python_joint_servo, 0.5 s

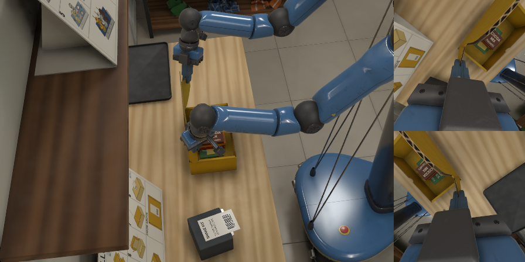R joints -3 37 73 15 -100 -55, 675 -126 199, 16 27 -95, 88 -47 2, 2. L joints 2 38 73 16 -101 -60, 677 179 198, 16 -27 -95, -88 -47 -2, 2. Torso joints 786. Base. Camera 660 1222 1580, 0 -62 -78, -99 10 -8
right.servo_j([-0.053, 0.650, 1.280, 0.269, -1.740, -0.959])
right.gripper.move(0.002)
left.servo_j([0.043, 0.656, 1.268, 0.287, -1.759, -1.052])
left.gripper.move(0.002)
torso.move(0.786)
base.move(0.000, 0.000, 0.000)

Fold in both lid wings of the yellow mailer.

right.servo_j([-0.135, 0.458, 1.576, 0.124, -1.647, -0.446])
right.gripper.move(0.000)
left.servo_j([-0.020, 0.451, 1.583, 0.178, -1.665, -0.546])
left.gripper.move(0.000)
